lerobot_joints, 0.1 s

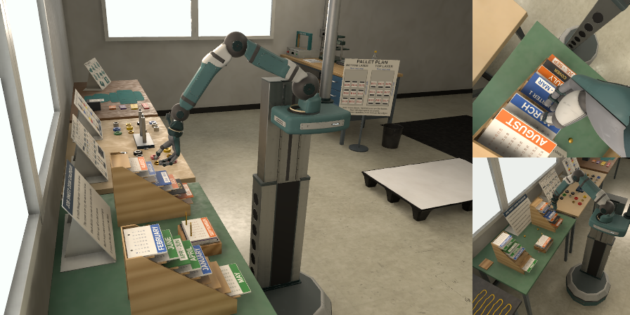R joints 103 55 92 18 172, -87 -606 1077, -9 -79 -60, 2 61 -80, 14, tips 15 32 124, 21 61 125, 4 61 125. Torso joints 918. Base. Camera 1512 -822 1750, -87 31 -38, 33 94 2
{"j1.pos": 102.7, "j2.pos": 54.5, "j3.pos": 91.9, "j4.pos": 17.6, "j5.pos": 171.8, "grip.pos": 15, "thumb_x.pos": 15.0, "thumb_y.pos": 31.9, "thumb_z.pos": 124.5, "index_x.pos": 21.0, "index_y.pos": 61.0, "index_z.pos": 124.8, "middle_x.pos": 3.7, "middle_y.pos": 61.3, "middle_z.pos": 124.8, "t1.pos": 917.8, "forward.pos": 0.0, "left.pos": 0.0, "turn_left.pos": 0.0}

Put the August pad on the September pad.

{"j1.pos": 102.2, "j2.pos": 58.6, "j3.pos": 81.9, "j4.pos": 26.6, "j5.pos": 171.7, "grip.pos": 14, "thumb_x.pos": 15.2, "thumb_y.pos": 31.9, "thumb_z.pos": 124.5, "index_x.pos": 21.0, "index_y.pos": 60.6, "index_z.pos": 124.8, "middle_x.pos": 3.7, "middle_y.pos": 60.9, "middle_z.pos": 124.8, "t1.pos": 917.8, "forward.pos": 0.0, "left.pos": 0.0, "turn_left.pos": 0.0}
